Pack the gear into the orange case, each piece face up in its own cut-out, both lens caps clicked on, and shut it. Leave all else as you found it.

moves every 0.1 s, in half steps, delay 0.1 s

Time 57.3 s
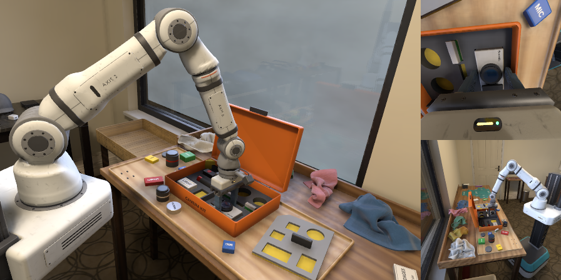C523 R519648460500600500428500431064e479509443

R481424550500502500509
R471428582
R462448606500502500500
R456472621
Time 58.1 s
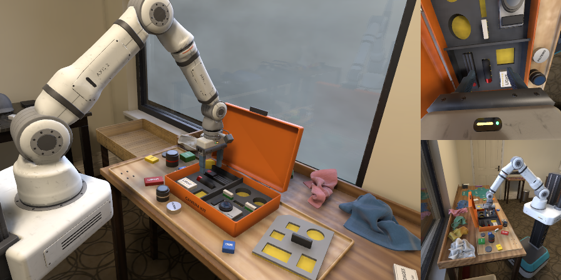C523 R504632499500600499426500433073e461500460

R454500623501502501500
R457500623501502501500
R457500623
R455500622500502500500
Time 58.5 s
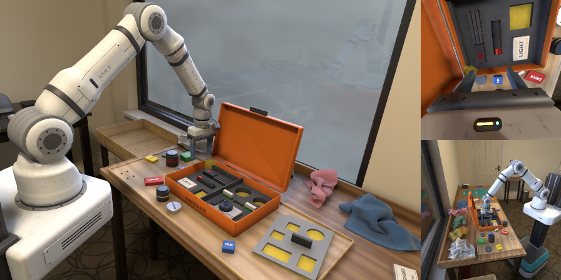C523 R495631526500600499425499434073e455506474

R455500622
R455500622503502500500
R458502619503502500500
R464510600
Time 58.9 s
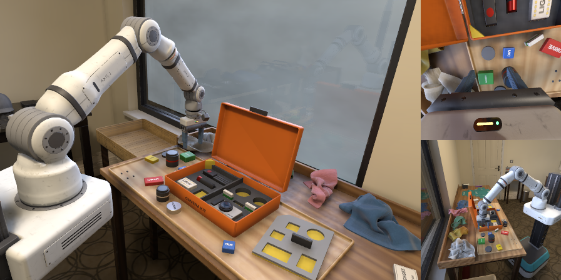C523 R485632552500600499424500435073e449516487

R472522577501502501500
R485544543
R495560517
R497552503
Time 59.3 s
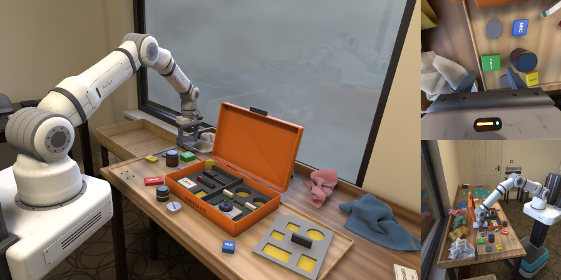C523 R480638566500600499423499436073e446528496

R500532500501500499500
hold
R501504499
R500500500
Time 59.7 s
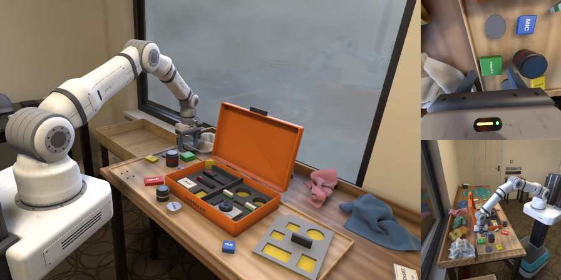C523 R480644566500600500423500436073e446533498

hold
hold
R499506499500502500500
R499514499
R500530497
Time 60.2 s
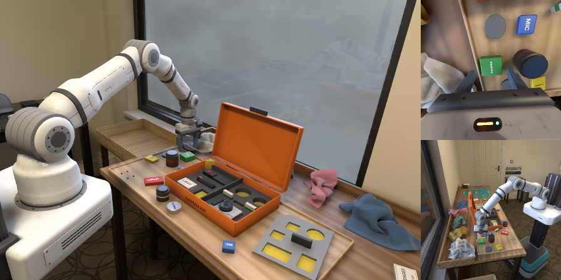C523 R479645566500600500423500436073e446533498

R501540499
R500536500
R500522500500500500460
R500508500500500500460
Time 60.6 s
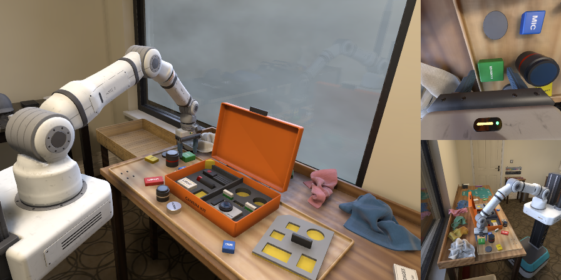C523 R479652566500600500423500436073e447538500

R500500500500500500460
R500500500500500500460
R499500499500500500460
R499500499500500500490
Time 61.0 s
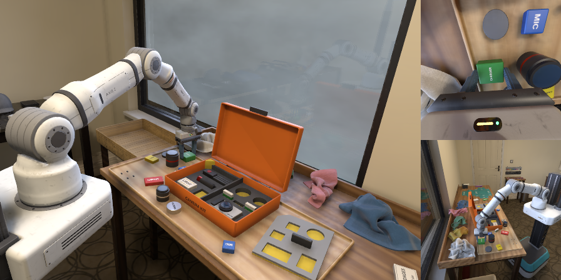C523 R479653566500600500423500436057e447539500

R500500500500500500490
R500500500500500500490
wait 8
R500492500
R500480497
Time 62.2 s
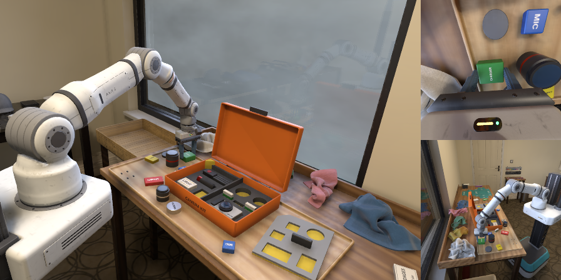C523 R479653566500600499423500436057e447539500

R502454486
R507428469
R513412441500498500500
R518410416
